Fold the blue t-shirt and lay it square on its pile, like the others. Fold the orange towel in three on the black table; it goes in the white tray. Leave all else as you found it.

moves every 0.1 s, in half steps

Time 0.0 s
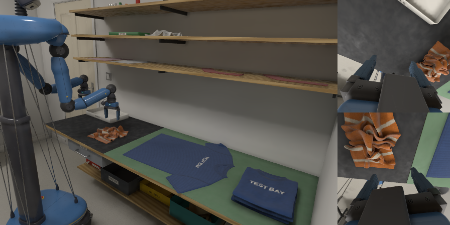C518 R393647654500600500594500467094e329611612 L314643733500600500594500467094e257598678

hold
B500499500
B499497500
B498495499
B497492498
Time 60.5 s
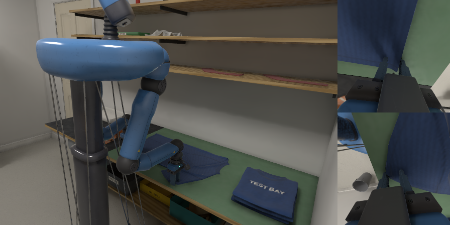C518 R513694519501600501561499579031e456630462 L428693619500600500439500421034e393637547

R502504504 L504502505
R501504502499500503496 L504502505500500500494
R503506503 L504502505
R502506504498500501495 L504502505500500500497
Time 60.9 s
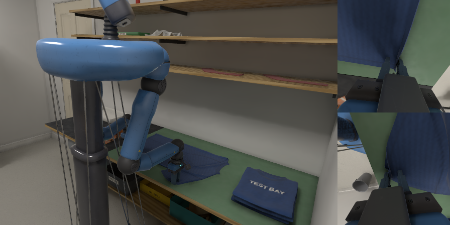C518 R514693520501600501561499579019e457631463 L428693620500600500439500421021e393637548

R502506504 L504502505
R501506502498500501497 L504502505498500501494
R503506503 L504502505
R503506503499500503495 L503502503500500500497
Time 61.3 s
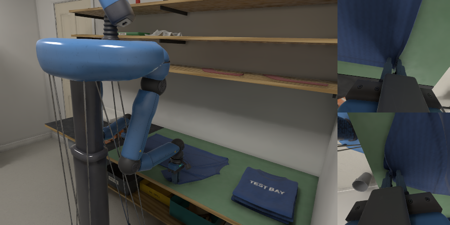C518 R514693521501600501561499579011e458631463 L429693621500600500439500421013e394638549

R503506503 L504502505
R502506504498500501497 L504502505500500500496
R503506503 L504502505
R503506503500500500497 L503502503500500500497
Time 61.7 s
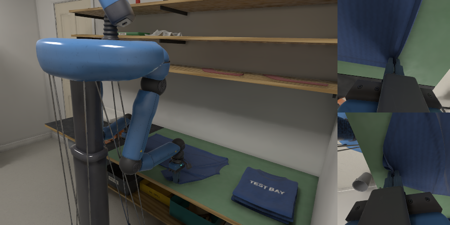C518 R515693521501600500561499579006e459632464 L430693621500600500439500421007e394638550

L504502505
R502506504 L504502505
R504506505 L504502505
R504506505 L504502505
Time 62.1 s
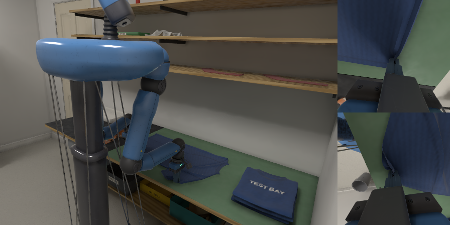C518 R515693522501600501561499579003e459632465 L430693622500600500439500421003e394638551

R504506505 L504502505500500500490
hold
hold
hold
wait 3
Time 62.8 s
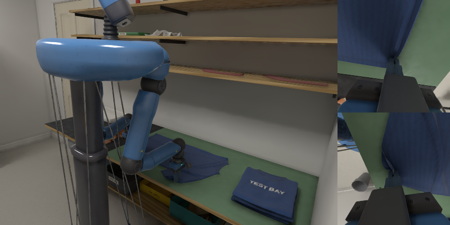C518 R516693523501600501561499579003e460632465 L430693622500600500438500421003e395638551

R501494502 L501496502
R503480503502500499500 L503492503
R504472505505500496500 L503488503
R505468507505500496500 L502486504
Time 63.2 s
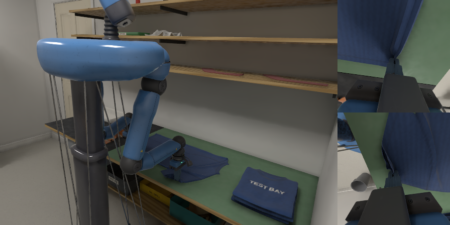C518 R516689524502600503561496579003e459632465 L431691623500600500438500421003e395638551

R506466508505500496500 L501486502
R507466510505500496500 L502486504
R509466511505500496500 L504486505
R512464512507500495500 L504486505
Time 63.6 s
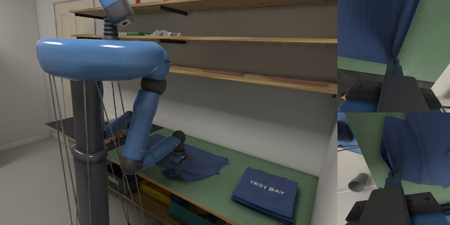C518 R518681526506600507561491579003e459632465 L431688624500600500439500421003e395638552

R513462516507500495500 L505484507502500499500
R516462522507500495500 L506484508
R520464526507500495500 L507484510
R521464528505500496500 L509484511
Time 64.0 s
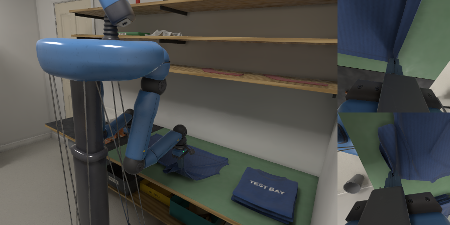C518 R522673531510599512560485578003e462633467 L433685626501600501439501421003e396638554

R523466529506500498500 L509486511
R524468531506500498500 L509486511
R524470531503500497500 L509488511
R525472533503500497500 L510488513501500497500
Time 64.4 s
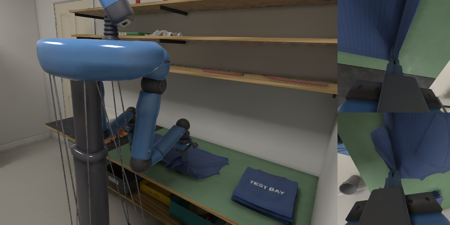C518 R527666538512598515560481578003e468636474 L435682628501600501439501421003e398638557

R525476533 L510488513
R527478534504500498500 L510490513
R528480536 L511492515
R528482536501500497500 L511492515
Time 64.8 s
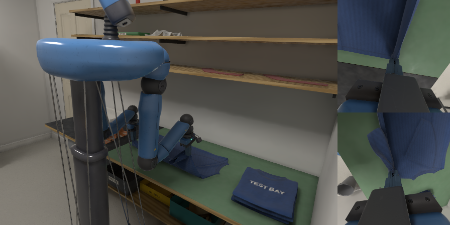C518 R533661545513598516560479577003e476637482 L437680631502600501439502421003e400637561

R528484536503500497500 L511492515
R529486538 L510494513502500499500
R529488538504500498500 L513494514
R529488538 L513494514
